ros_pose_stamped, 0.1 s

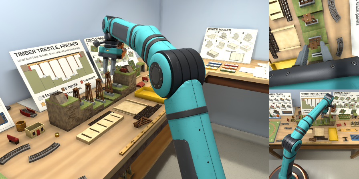R 832 304 146, -17 12 -98, 60 80 0, 33. Base. Camera -134 241 445, 92 -6 -38, -7 -100 -1
pose: {position: {x: 0.8321, y: 0.3045, z: 0.1462}, orientation: {x: -0.313, y: -0.944, z: -0.032, w: 0.099}}
gripper: {position: 0.0333}
base: {forward: 0.0000, left: 0.0000, turn_left: 0.000}

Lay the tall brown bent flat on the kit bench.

pose: {position: {x: 0.8322, y: 0.3046, z: 0.1526}, orientation: {x: -0.313, y: -0.944, z: -0.033, w: 0.099}}
gripper: {position: 0.0293}
base: {forward: 0.0001, left: -0.0001, turn_left: 0.000}
